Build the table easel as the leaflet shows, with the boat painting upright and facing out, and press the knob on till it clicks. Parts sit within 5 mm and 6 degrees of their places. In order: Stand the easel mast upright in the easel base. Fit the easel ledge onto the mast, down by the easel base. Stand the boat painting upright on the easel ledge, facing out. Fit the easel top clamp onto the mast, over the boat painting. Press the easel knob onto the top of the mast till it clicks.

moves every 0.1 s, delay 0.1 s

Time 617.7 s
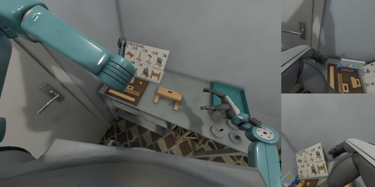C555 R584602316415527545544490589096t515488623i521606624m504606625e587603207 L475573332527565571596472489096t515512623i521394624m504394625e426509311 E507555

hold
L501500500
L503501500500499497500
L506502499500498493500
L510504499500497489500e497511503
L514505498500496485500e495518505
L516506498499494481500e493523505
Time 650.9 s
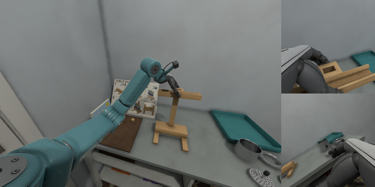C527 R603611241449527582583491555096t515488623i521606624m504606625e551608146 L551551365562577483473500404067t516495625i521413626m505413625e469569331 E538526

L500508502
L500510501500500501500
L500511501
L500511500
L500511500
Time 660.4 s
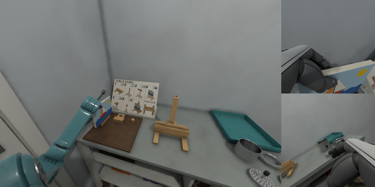C527 R603611241449527582583491555096t515488623i521606624m504606625e551608146 L431588386523571567594500467011t515467624i520442625m504441626e412599297 E538526

L542477490499517499500e504493515
L546479489499518500500e506493515
L547480487499519500500e507492515
L546481486499519500500e508492516
L546482485500519500500e509493516
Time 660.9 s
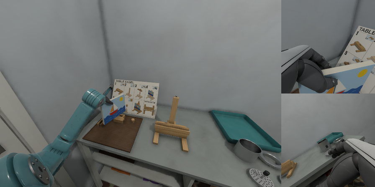C527 R603611241449527582583491555096t515488623i521606624m504606625e551608146 L455577380543572554579499439011t515467624i520442625m504441626e415595305 E538526

L547483484500519500500e511493516
L546485482500519500500e513493516
L546486482500519500500e515493516
L546488483499519500500e517493516
L546489483499519501500e518492516
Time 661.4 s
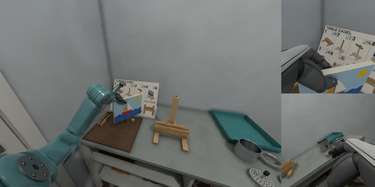C527 R603611241449527582583491555096t515488623i521606624m504606625e551608146 L480570370558573537555499416011t515467624i520442625m504441626e422591314 E538526

L546490483500519501500e512487517
L546492484500519501500e511485517
L546493487500519501500e517489515
L546494489500519502500
L547496490500519502500
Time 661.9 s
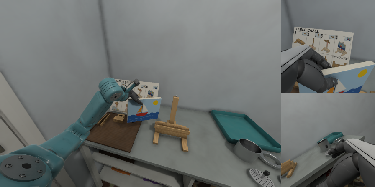C527 R603611241449527582583491555096t515488623i521606624m504606625e551608146 L504566362564575516524501403011t515467624i520442625m504441626e432585322 E538526

L547497493500519502500
L548499497500519503500
L548500501500518503500
L549502506500518503500
L547503510500517503500
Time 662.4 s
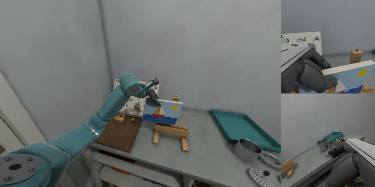C527 R603611241449527582583491555096t515488623i521606624m504606625e551608146 L529566360561579494490500400011t515467624i520442625m504441626e448582327 E538526

L540506512500515503500
L530508511500511503500
L517508507500506501500
L507506504500502500500
hold
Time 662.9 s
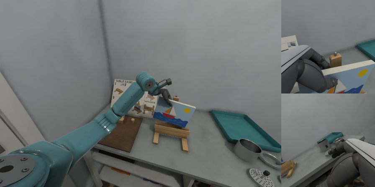C527 R603611241449527582583491555096t515488623i521606624m504606625e551608146 L543569363555582484473499404011t515467624i520442625m504441626e458579329 E538526

hold
hold
L499501500501500499500
L499503499501500498500
L499506499501500498500
L499509500501500498500
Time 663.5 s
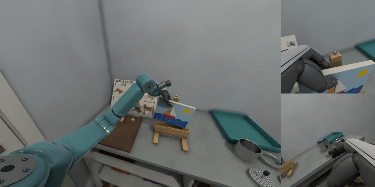C527 R603611241449527582583491555096t515488623i521606624m504606625e551608146 L543570363557581485473501404011t515467624i520442625m504441626e456581328 E538526

L499512500
L499512500500500498500
L500511500499500496500
L499510500499500494500
L499510501498500493500
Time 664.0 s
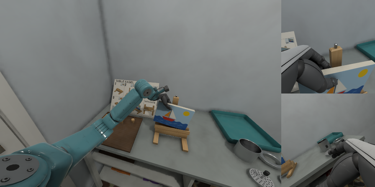C527 R603611241449527582583491555096t515488623i521606624m504606625e551608146 L543576363561578485473502404011t515467624i520442625m504441626e453586325 E538526

L499510501498500492500
L499510500498500493500
L499509500499500494500
L499507500499500496500
L500505500
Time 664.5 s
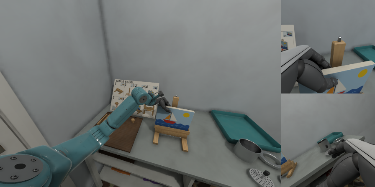C527 R603611241449527582583491555096t515488623i521606624m504606625e551608146 L542581364569570482473502404011t515467624i520442625m504442626e449592321 E538526

L500502500500500499500
L500501500
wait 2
Lt500490497i500507498m500504498
L500500500t499500500i500501500m500501500
Lt500501500i500499500m500499500
Lt500501500i500498500m500498500
Lt500501500i500498500m500497500
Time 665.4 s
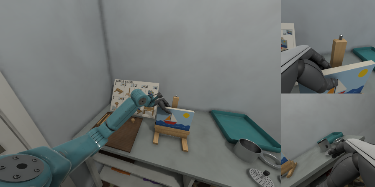C527 R603611241449527582583491555096t515488623i521606624m504606625e551608146 L542582363570569482473503404014t515469624i520440626m504440626e449592320 E538526

Lt500502500i500497500m500497500
Lt500508500i500492500m500491500
Lt500507500
L499499500
L496496501t500501500
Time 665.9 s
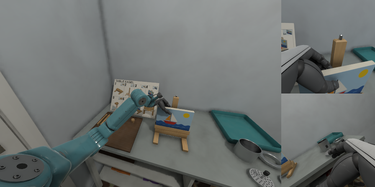C527 R603611241449527582583491555096t515488623i521606624m504606625e551608146 L542582363570569482473503404030t515476624i520432626m504431626e449592320 E538526

L492491503
L486485504t500499500i501500500
L478481507499500500500t500502500i501497500m500497500
L470479511t500508500i500491500m500492500
L464481514499501501500t500514500i500486500m500487500
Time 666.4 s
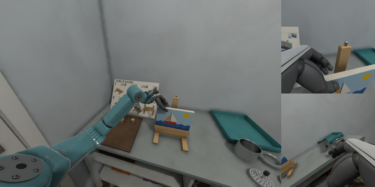C527 R603611241449527582583491555096t515488623i521606624m504606625e551608146 L535575366570569482473502404033t515477624i521429626m504429626e443588323 E538526

L459488517499502502500t500517500i500483500m500484500
L455496519498502502500t500518500i500483500m500483500
L453506519t500515500i500486500m500486500
L453514518499501502500i500492499m500491499
L455520517
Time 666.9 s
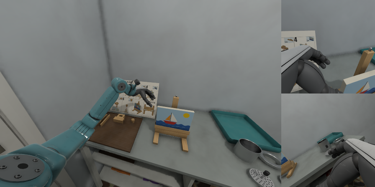C527 R603611241449527582583491555096t515488623i521606624m504606625e551608146 L512573375568570479471499404082t515501625i521405626m504405626e428584322 E538526

L457524517500500502500
L459528517
L460530516500500502500
L460532516500500502500
L461533516501499502500
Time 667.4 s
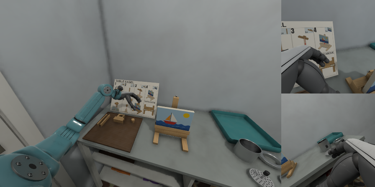C527 R603611241449527582583491555096t515488623i521606624m504606625e551608146 L490586383566572478470498404086t515504625i521403625m504403625e417586315 E538526

L462534516501499502500
L463534517501499502500
L464534518501499503500
L465533518501499503500
L466531518502499502500
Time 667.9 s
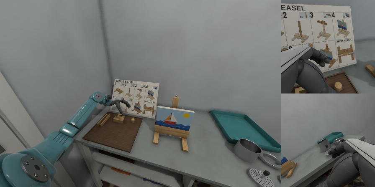C527 R603611241449527582583491555096t515488623i521606624m504606625e551608146 L471604392564574480472499404086t515504625i521403625m504403625e414588312 E538526

L469528517502499502500
L478521513501499502500
L486513508
L494506504
hold
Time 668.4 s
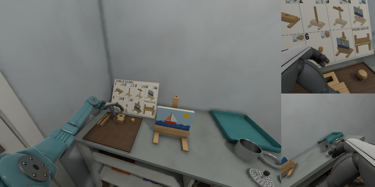C527 R603611241449527582583491555096t515488623i521606624m504606625e551608146 L458615399563576482473500404086t515504625i521403625m504403625e416587314 E538526

hold
hold
L500504500
L500509500
L500514500
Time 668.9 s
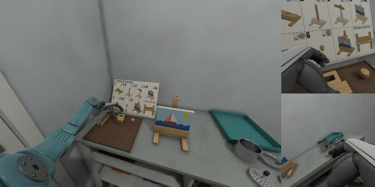C527 R603611241449527582583491555096t515488623i521606624m504606625e551608146 L458617399562576483473500404086t515504625i521403625m504403625e416587314 E538526

L501517500
L501516500
L500513500t500498500i500504500m500503500
L500509500t500496500i500506500m500505500
L500505500t500496500i500506500m500505500
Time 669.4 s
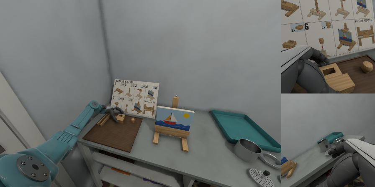C527 R603611241449527582583491555096t515488623i521606624m504606625e551608146 L458624399562576482473500404081t515502625i521407625m504405625e419589313 E538526

L500502500t500496500i500506500m500505500
Lt500496500i500506500m500505500
Lt500496500i500506500m500505500
Lt500496500i500501500m500505500
Lt500501500m500505500
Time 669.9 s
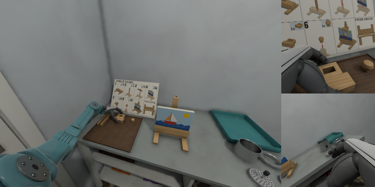C527 R603611241449527582583491555096t515488623i521606624m504606625e551608146 L458625399562576483473500404070t515497625i521413625m504413625e419590313 E538526

Lt500499500i500502500m501500500
Lt500490500i500508500m500502500
Lt501480500i500513500m500505500
Lt501474499i499516499m500508499
Li499516499
Lt501474498i499517499m500509499
L500498500
L500494500
L503486499
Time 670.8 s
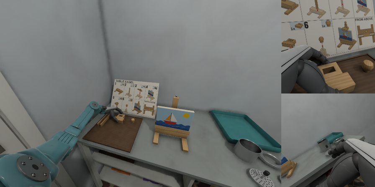C527 R603611241449527582583491555096t515488623i521606624m504606625e551608146 L458624399562576482473500404067t515496625i521415625m504414625e418589313 E538526

L508477497
L517470494
L526467490499500500500
L533464487498500499500
L535462486
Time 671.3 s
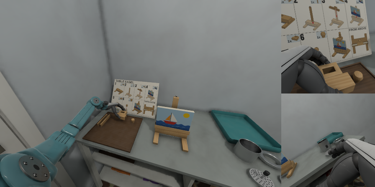C527 R603611241449527582583491555096t515488623i521606624m504606625e551608146 L467611396562576482473499404067t515496625i521415625m504414625e416588312 E538526

L536462486499500499500
L535461486
L535461486499500499500
L534460486
L534461486
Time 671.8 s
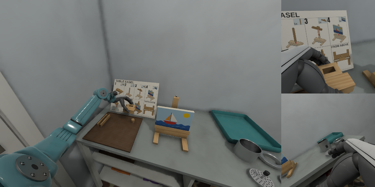C527 R603611241449527582583491555096t515488623i521606624m504606625e551608146 L485591389563575481474498404066t515496625i521415625m504414625e418585317 E538526

L535461486
L536461486t503475498
L537462486
L537464486
L539466485
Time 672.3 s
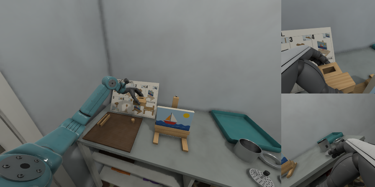C527 R603611241449527582583491555096t515488623i521606624m504606625e551608146 L504571381563575481474498404066t516496625i521415626m504414625e428578325 E538526

L541468485
L542470485
L544473485
L546476484501500500500
L548480484502500500500
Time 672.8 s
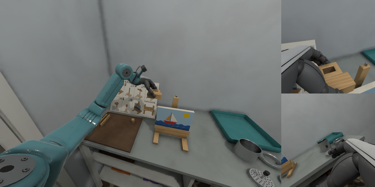C527 R603611241449527582583491555096t515488623i521606624m504606625e551608146 L526555373563575481474498404066t516496625i521415626m504414625e448570332 E538526

L549484485t500475498
L545490486501499500500
L538497489501499500500
L526502492
L514504496501500500500
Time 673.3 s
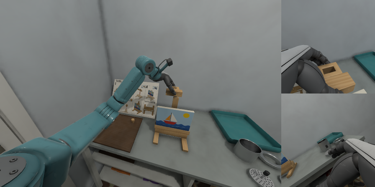C527 R603611241449527582583491555096t515488623i521606624m504606625e551608146 L549550367563576483474500403066t515496625i521415626m504414625e465566333 E538526

L505504499
hold
hold
hold
L500502501
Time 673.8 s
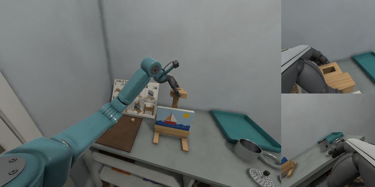C527 R603611241449527582583491555096t515488623i521606624m504606625e551608146 L551551366563576484475500403066t515496625i521415626m504414625e465567332 E538526

L500504501500500499500
L501508502
L501510502
L500512501
L500511500
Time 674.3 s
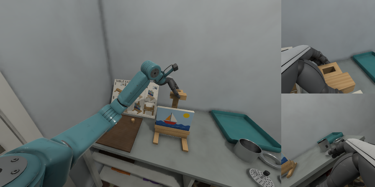C527 R603611241449527582583491555096t515488623i521606624m504606625e551608146 L551555367563576484474500403066t515496625i521415626m504414625e464570332 E538526

L500509500
L500509500
L500512500
L500516500
L500519500
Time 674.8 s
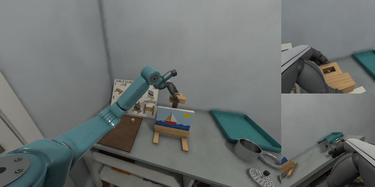C527 R603611241449527582583491555096t515488623i521606624m504606625e551608146 L551562367563576484475501403066t515496625i521415626m504414625e462573330 E538526

L500519500
L500519499
L500518499
L500515500
L500512500
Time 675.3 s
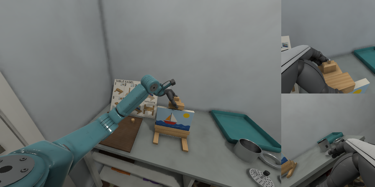C527 R603611241449527582583491555096t515488623i521606624m504606625e551608146 L551571367563576484474500403066t515496625i521415626m504414625e460579328 E538526

L500510500
L500510500
L500508500
L500505500
L500503500
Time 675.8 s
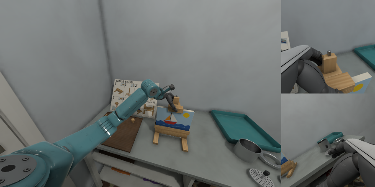C527 R603611241449527582583491555096t515488623i521606624m504606625e551608146 L551575367563576484474500403066t515496625i521415626m504414625e459581327 E538526

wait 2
Lt500487500i500509500m500504500
L500500500t499500500i500501500m500501500
Lt500501500i500499500m500499500
Lt500501500i500498500m500498500
Lt500501500i500498500m500497500
Lt500502500i500497500m500497500
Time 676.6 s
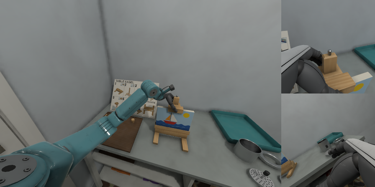C527 R603611241449527582583491555096t515488623i521606624m504606625e551608146 L551575367563576484475500403071t515498624i521412626m504412626e459582327 E538526

Lt500507500i500491500m500491500
Lt500506500
L499499501t500502500
L497496501
L493492502
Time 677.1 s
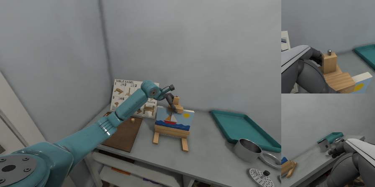C527 R603611241449527582583491555096t515488623i521606624m504606625e551608146 L551575367563576484475500403086t515504625i521403626m504403626e458581327 E538526

L486487503
L478486505499500499500t500497500i500502500m500503500e483492505
L469492506496501498500t500492500i500508500m500508500
L460501507494501498500t500489500i500511500m500511500
L455510508493500498500t500489500i500511500m500512500
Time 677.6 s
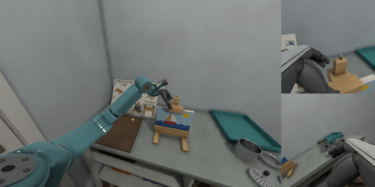C527 R603611241449527582583491555096t515488623i521606624m504606625e551608146 L540571369565574481474498403074t515498625i521409626m504408626e448580329 E538526

L453516510493499498500t500490500i500511500m500512500
L453522512494499498500t500490500i500510500m500511500
L454525512495498499500t500492500i500504500m500506500
L456528513496497500500t500498500i500504500m500503500
L459529514498497501500t500498500
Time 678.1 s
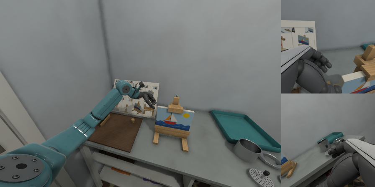C527 R603611241449527582583491555096t515488623i521606624m504606625e551608146 L516580374567569475476488404045t515483625i521423626m504424626e428584322 E538526

L461532515500496501500t500496499i500505499m500503499
L462533515501495501500t500498500i500501500m500500499
L462534516502494502500i500499500
L463534516503494503500m500499500
L464535516504493503500
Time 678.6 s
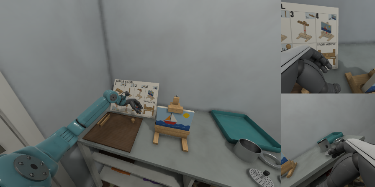C527 R603611241449527582583491555096t515488623i521606624m504606625e551608146 L496597382568571481485489402042t515481625i521425625m504425625e415587313 E538526

L465535515505493503500
L467534514506493504500
L470531513506493504500
L477523510505494503500
L485515507504496502500
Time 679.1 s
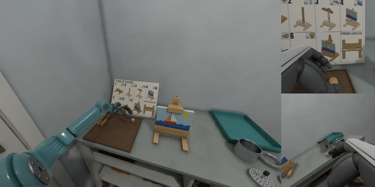C527 R603611241449527582583491555096t515488623i521606624m504606625e551608146 L478614390565576496497498400042t515482625i521425625m504425625e410591305 E538526

L493507503
L498502501
hold
hold
L505503500
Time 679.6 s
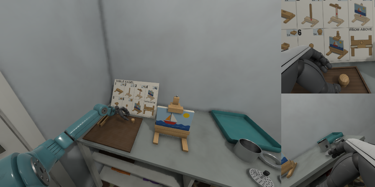C527 R603611241449527582583491555096t515488623i521606624m504606625e551608146 L476617392564577500499500400042t515482625i521425625m504425625e409592304 E538526

L510506500
L515510499
L517512499
L516512499
L513510500t500496500i500503500m500502501
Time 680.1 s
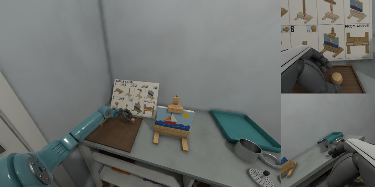C527 R603611241449527582583491555096t515488623i521606624m504606625e551608146 L483622391564577500499500400042t515482625i521425625m504425625e414595305 E538526

L509507500t500494500i500505500m500504501
L505504500i500505500m500505500
L502502500t500495500i500505500m500506500
Lt499495500i500505500m500506500
Lt499495500i500505500m500505500
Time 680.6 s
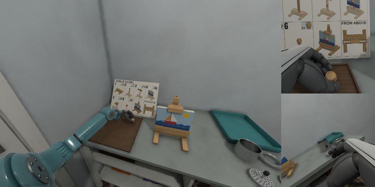C527 R603611241449527582583491555096t515488623i521606624m504606625e551608146 L485624392564577500499500400027t515474625i521432626m504432626e416596305 E538526

Lt500495500i500506500m500506500
Lt500500499i500506500m500501500
Lt500496499i500502499m500502499
Lt501488497i500505498m501504498
Lt501484496i500506498m501505498
